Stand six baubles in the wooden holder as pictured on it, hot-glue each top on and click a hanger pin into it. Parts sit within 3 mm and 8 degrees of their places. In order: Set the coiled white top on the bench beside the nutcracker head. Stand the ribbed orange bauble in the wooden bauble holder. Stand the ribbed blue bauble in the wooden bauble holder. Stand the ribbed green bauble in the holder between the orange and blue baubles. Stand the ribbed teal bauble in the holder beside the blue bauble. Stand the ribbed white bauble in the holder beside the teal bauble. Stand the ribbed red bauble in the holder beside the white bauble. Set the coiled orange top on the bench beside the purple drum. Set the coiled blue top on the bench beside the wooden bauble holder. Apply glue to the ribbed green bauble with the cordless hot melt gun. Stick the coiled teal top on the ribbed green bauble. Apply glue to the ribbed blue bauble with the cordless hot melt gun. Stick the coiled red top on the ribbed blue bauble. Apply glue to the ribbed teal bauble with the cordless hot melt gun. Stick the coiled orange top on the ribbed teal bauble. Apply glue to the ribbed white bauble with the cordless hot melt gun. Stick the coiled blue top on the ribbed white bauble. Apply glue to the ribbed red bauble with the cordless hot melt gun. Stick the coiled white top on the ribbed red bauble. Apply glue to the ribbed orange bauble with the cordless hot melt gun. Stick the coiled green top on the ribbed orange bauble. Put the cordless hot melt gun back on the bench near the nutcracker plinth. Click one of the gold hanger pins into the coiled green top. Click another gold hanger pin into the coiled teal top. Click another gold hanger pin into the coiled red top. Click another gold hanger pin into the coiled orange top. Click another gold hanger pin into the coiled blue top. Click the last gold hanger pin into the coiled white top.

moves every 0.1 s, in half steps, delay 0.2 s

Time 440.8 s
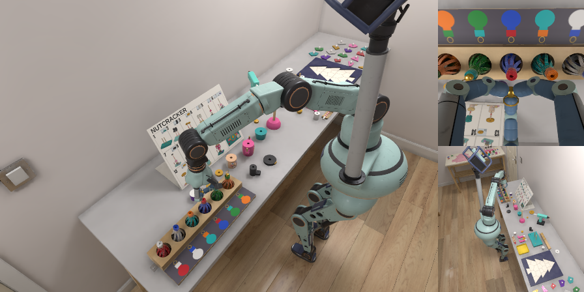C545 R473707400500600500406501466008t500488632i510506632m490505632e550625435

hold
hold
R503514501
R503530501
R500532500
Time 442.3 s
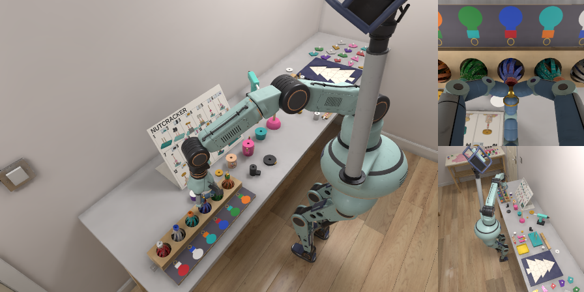C545 R473716400499600499406499466008t500488631i510506632m490506632e549628435

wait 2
R500502500t500503498i494497497m505497497
R500500500t500501500i499500500m501500500
Rt500498500i502501500m498501500
Rt500496500i504502500m496502500
R500496500t500492501i506503500m493504500
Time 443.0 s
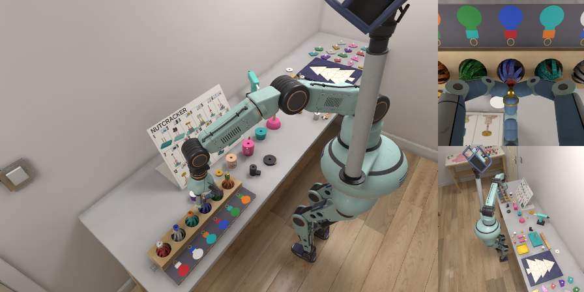C545 R473717400499600499406499466009t500487632i511506632m490506632e549628435

R500490500t500493500i507504500m492505500
R500490500t500496501i504503501m495503501
R500494500t500499500i502501501m498501501
hold
hold
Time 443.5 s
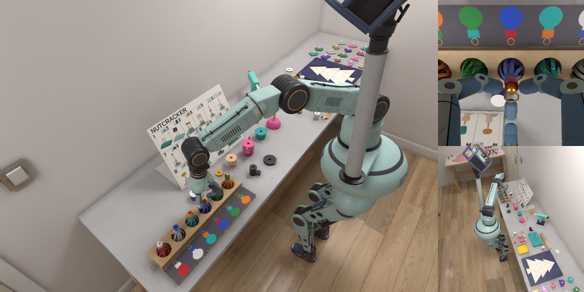C545 R473716400500600499406499466025t500479632i518510632m482510632e549627435

hold
R502466499500502500500
R503430501500506500500
R503398505500520500500
R507386514500534500500
R521392541502540499500
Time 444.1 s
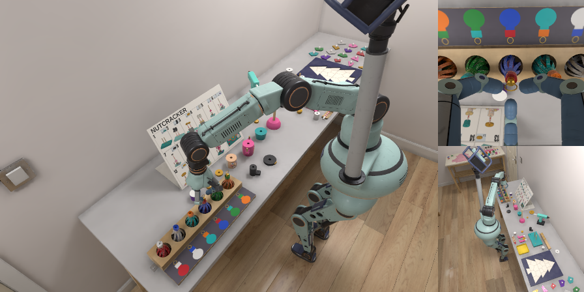C545 R473711400499600499406499467025t500479632i518510633m482510633e551624435

R537412573501542497500
R550444598499544498500
R559472611500544500500
R561494615502542499500
R562506617502542499500
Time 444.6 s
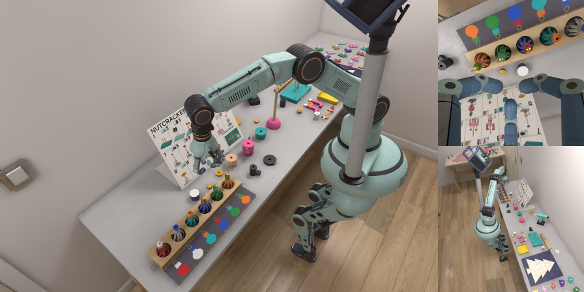C545 R481684415499600499400500504025t500479632i518510633m482510633e561604446

R562514617501542497500
R561516615499542498500
R560518618500544500500
R561516615502542499500
R560516613502542499500
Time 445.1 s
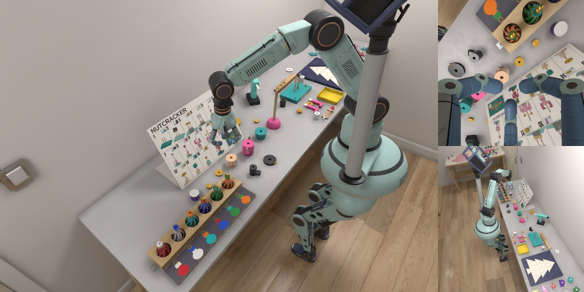C545 R497685446499600499409500542025t500479632i518510633m482510633e576588463

R561516615502544499500
R559516616501544497500
R558518614501542497500
R559518616502542499500
R561516615502542499500
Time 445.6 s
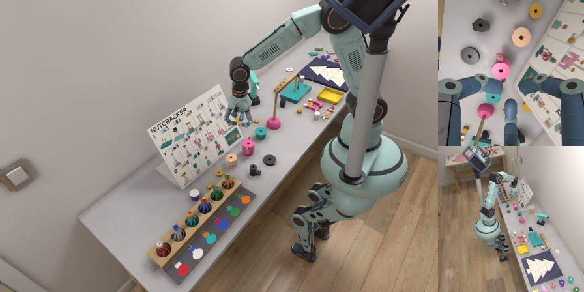C545 R513690478499600499434500575025t500479632i518510633m482510633e588581475

R560516613502542499500
R559518616502542499500
R559518616502542499500
R560516618502542499500
R560518618502542499500
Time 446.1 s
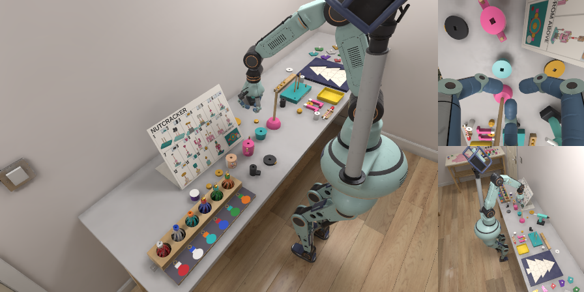C545 R529695510499600499469501595025t500479632i518510633m482510633e594580484

R559518616502542499500
R559518616502542499500
R559518616502542499500
R557516617502542499500
R557518617502542499500
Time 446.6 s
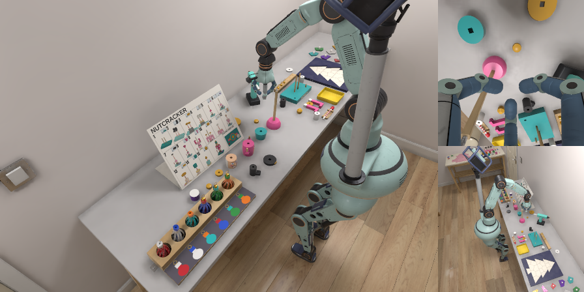C545 R546699542499600499509501600025t500479632i518510633m482510633e596582495

R560518618502542499500
R559518616502542499500
R558518619502542499500
R560518618502542499500
R560518618502544499500
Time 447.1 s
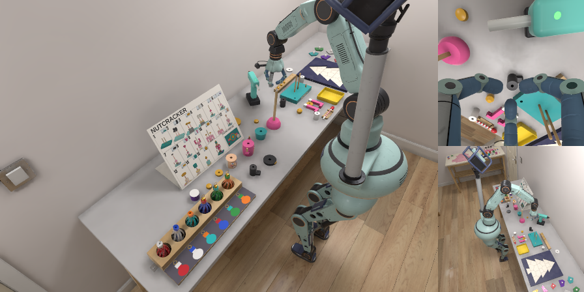C545 R562704573499600499547501588025t500479632i518510633m482510633e598590512

R560520618502544499500
R556526615502542499500
R555534611502542499500
R552546602502540499500
R543554584502536499500
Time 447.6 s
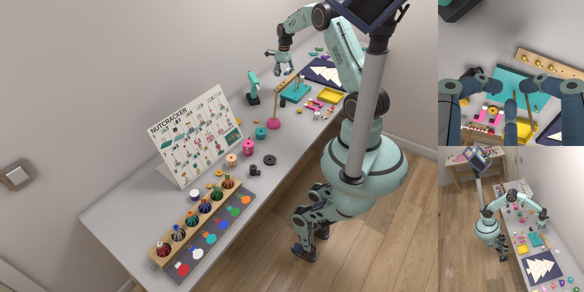C545 R578709605499600499578501563025t500479632i518510633m482510633e602605532

R525556554502528499500
R511548526502518499500
R500528509502508499500
hold
hold
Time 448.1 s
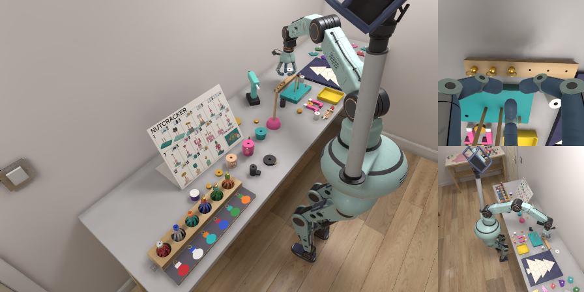C545 R588722624500600499593500537025t500479632i518510633m482510633e606625546

R499500498
hold
R498504501
R496522502
R496540502
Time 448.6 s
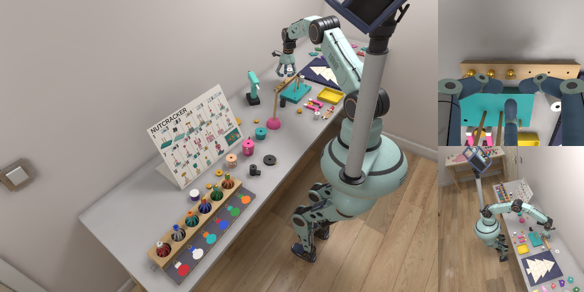C545 R588723624500600500593500536025t500479632i518510633m482510633e606625546

R498550501
R500550500
R500538500
R499526498
R500514500
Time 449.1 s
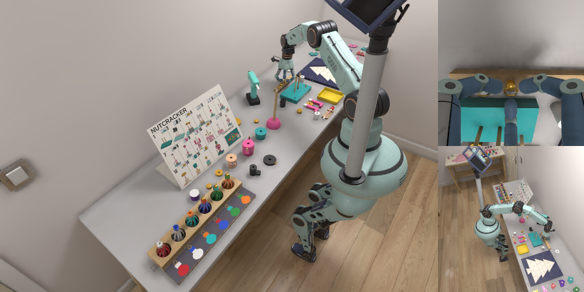C545 R588733624500600500593500536025t500479632i518510633m482510633e605631548

hold
hold
R500500500t500505500i496498500m504498500
R500498500
Rt500505500i496498500m504498500
Rt500504500i496498500m504498500
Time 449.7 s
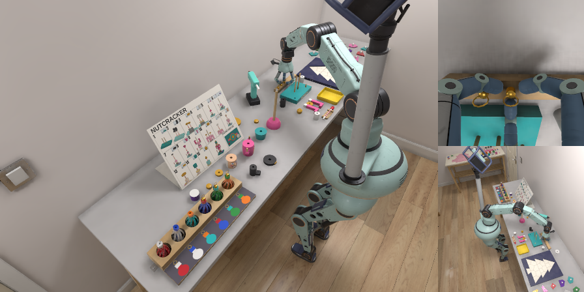C545 R587736624500600500593500536025t500480632i518510632m482510632e605633549

Rt500503500i496498500m504498500
Rt500503500i496498500m504498500
Rt500504500i496497500m504498500
Rt500499500i499500500m501500500
Rt500502498i495497496m505497496
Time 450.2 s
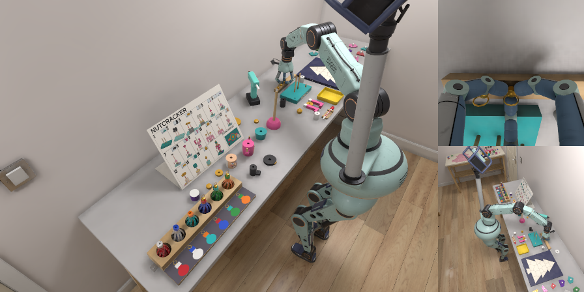C545 R587736624500600500593500536011t500487632i511507633m488507633e605633549

Rt500506495i491495492m509495492
Rt500508494i489494491m511494491
hold
R500494500
R500466500t500507496
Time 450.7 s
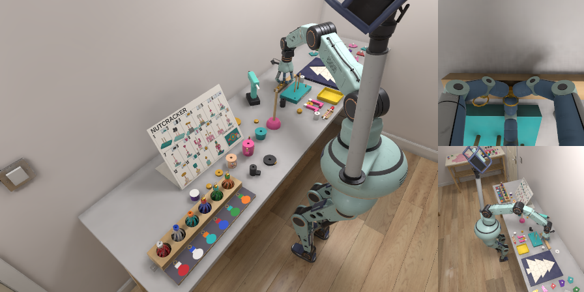C545 R587736624500600500593500536008t500488632i510506632m490506632e605633549

R499434498
R497402495
R491386487
R475392464
R457406437
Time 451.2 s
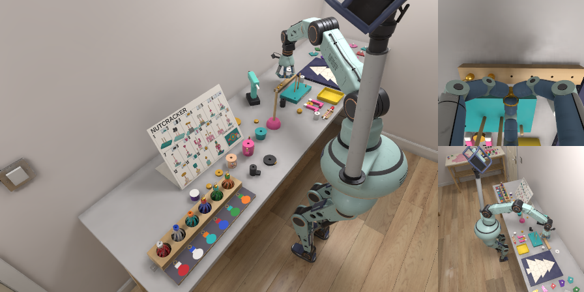C545 R587726624500600500593500536008t500488632i510506632m490506632e605625546

R441432415
R430456403
R427474396
R427486396
R425494392
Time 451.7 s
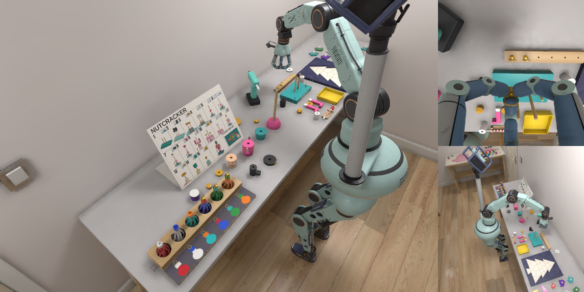C545 R575701606500600501593500536008t500488632i510506632m490506632e601603530

R425500392
R425500392
R426500394
R428500393
R427498391
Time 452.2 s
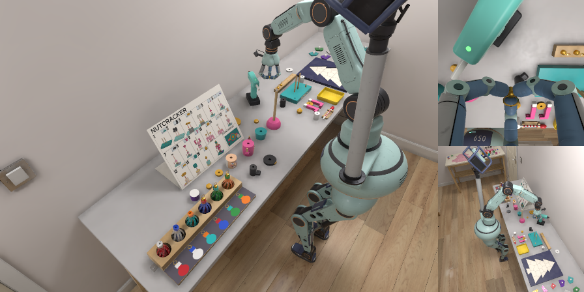C545 R555699577500600501593500536008t500488632i510506632m490506632e595592513

R429498392
R433500391
R438500388
R441498384
R446498381
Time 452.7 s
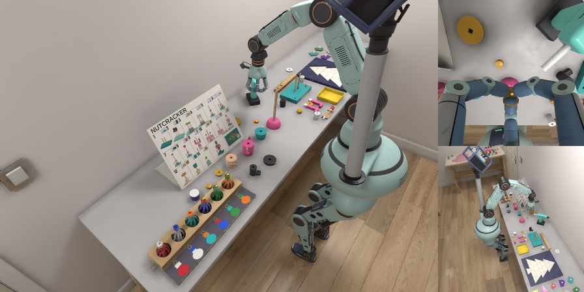C545 R536699547500600501593500536008t500488632i510506632m490506632e590587499

R453500381
R465502379
R477506375
R485526382
R490548397
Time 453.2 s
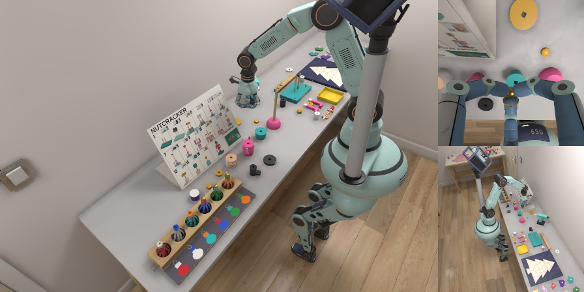C545 R522699514500600501593500536008t500488632i510506632m490506632e587584487

R494564431
R496566466
R499542489
hold
hold
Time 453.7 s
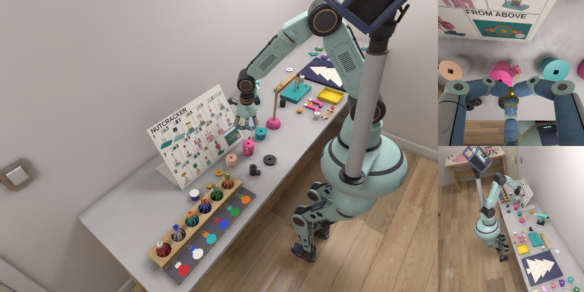C545 R520712491500600500593500536008t500488632i510506632m490506632e580587480

hold
hold
B500504500
B499512499
B499520498
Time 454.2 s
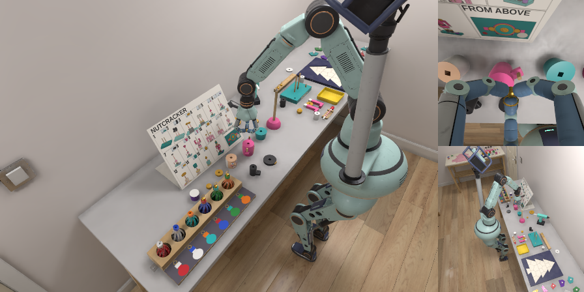C545 R520714490500600500593500536008t500488632i510506632m490506632e579587481

B499526498
R497502499 B499530498
B499530497
B499527497
B499522498
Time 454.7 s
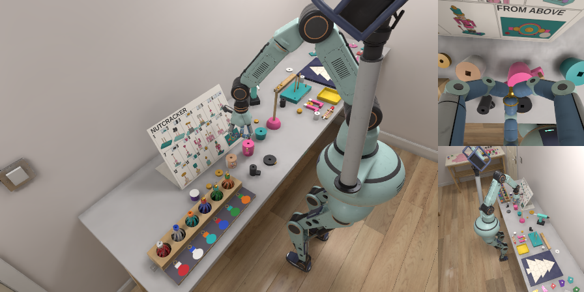C545 R512714481500600500593500535008t500488632i510506632m490506632e572587472

B499514499
B499506500
hold
hold
hold
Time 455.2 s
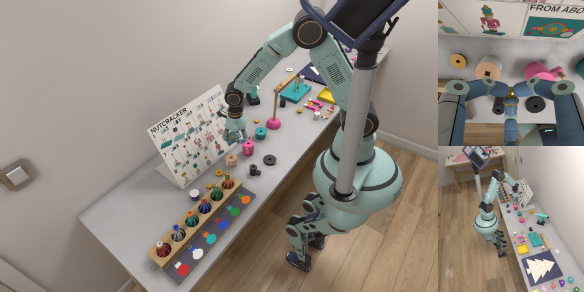C545 R507714475500600500594500535008t500488632i510506632m490506632e566587464

hold
hold
hold
R497486495500486500500
R492474484500472500500
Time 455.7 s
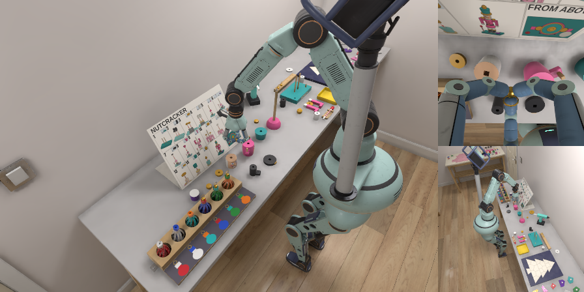C545 R508714475500600500594500535008t500488632i510506632m490506632e567587464

R485472470500460500500
R478478457500452500500
R473482451500450500500
R471488447500448500500
R471492447500446500500
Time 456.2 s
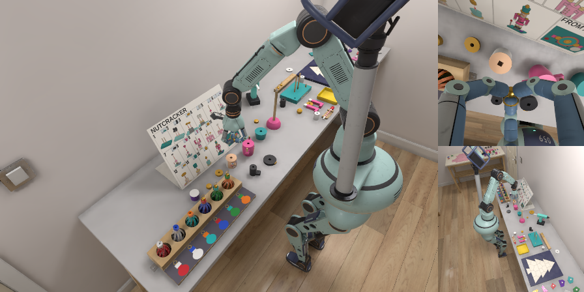C545 R505708469500600500580500560008t500488632i510506632m490506632e568586461

R473496447498448501500
R473496447498450501500
R473496447500448500500
R470496446500446500500
R471496447498448501500
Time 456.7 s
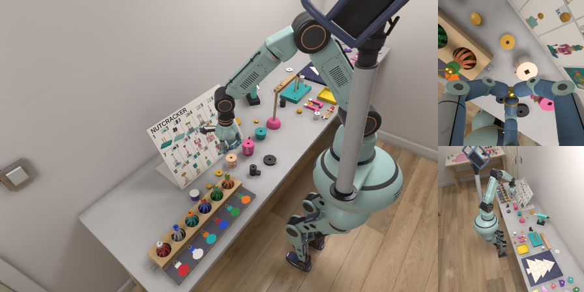C545 R497706453500600500538500592008t500488632i510506632m490506632e564588456

R473496447498450501500t500507495i490493492m510494493
R472496445500448500500
R472498445500446500500
R471496447498448501500
R471496447498448501500
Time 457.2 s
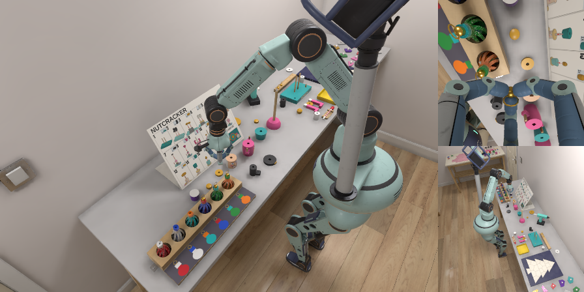C545 R489705438500600500489500599008t500488632i510506632m490506632e559591449

R472496445500448500500
R473498447500448500500
R471496447498448501500
R473496447498448501500
R473496447500448500500
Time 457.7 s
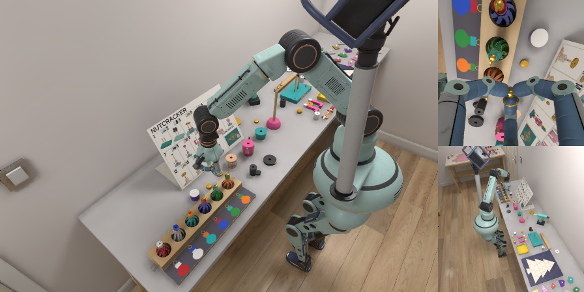C545 R482704425500600500447500585008t500488632i510506632m490506632e554596442

R472496445500448500500
R471496447498448501500
R471496447498448501500
R473496447500448500500
R472498445500448500500
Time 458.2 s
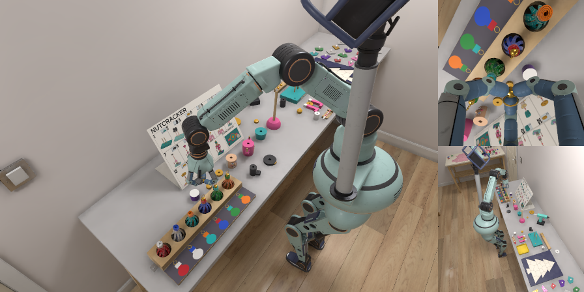C545 R474703409500600499411500545008t500488632i510506632m490506632e549602435

R473498447498448501500
R471500447498446501500
R471504447501448502500
R475512452501452502500
R479518459500456500500
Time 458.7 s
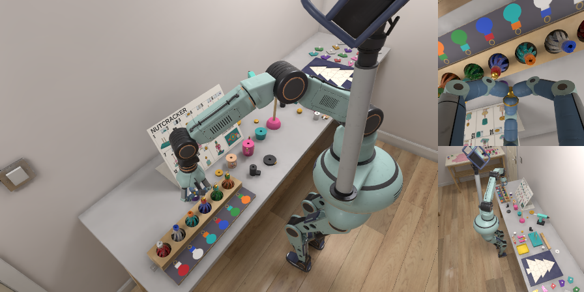C545 R466702394500600499400500497008t500488632i510506632m490506632e543611426

R485520471498466501500
R491520487498478501500
R496512497498488501500
hold
hold
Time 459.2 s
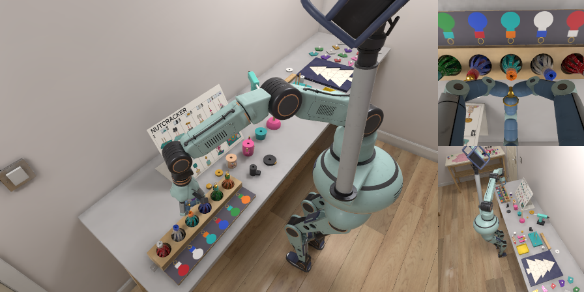C545 R462707386500600499406500467008t500488632i510506632m490506632e539621420

R500500500
R500504500
R500518500
R498532501
R498534501
R500526500
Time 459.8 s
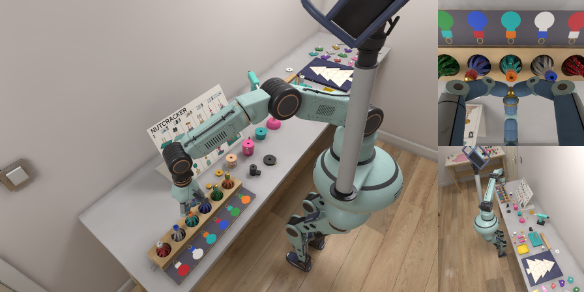C545 R462709386500600499406499465008t500488632i510506632m490506632e539622420

R500518500
R500512500
R500510500
R500508500
R500510500502500499500
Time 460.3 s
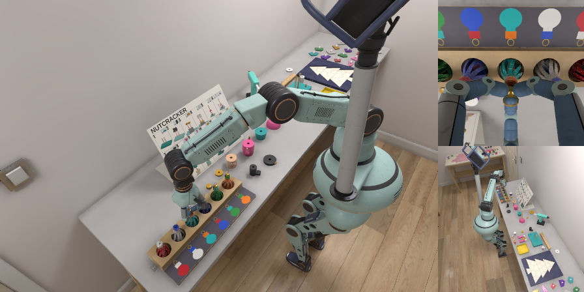C545 R462715386500600499406499465008t500488632i510506632m490506632e538624420

R500512500
R500514500m509493493
R500514500
hold
hold
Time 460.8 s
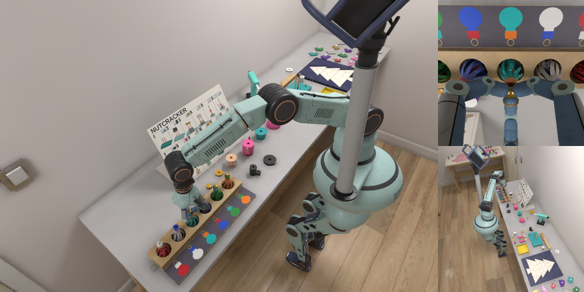C545 R462717386500600500406500465008t500488631i510506631m490505632e537625419

hold
R502504499t500504498i495497497m505497497
R502502499t500500501i499500500m501500500
Rt500498500i502501500m498501500
R500500500t500495500i504502500m496502500
R500496500t500492500i507504500m493504500
R500492500
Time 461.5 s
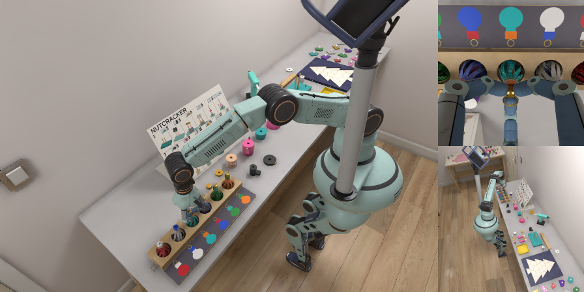C545 R462717386500600500406500465011t500486632i511506632m488506632e537626419

R500490500t500497501i504503501m496503501
R500492500
hold
hold
hold
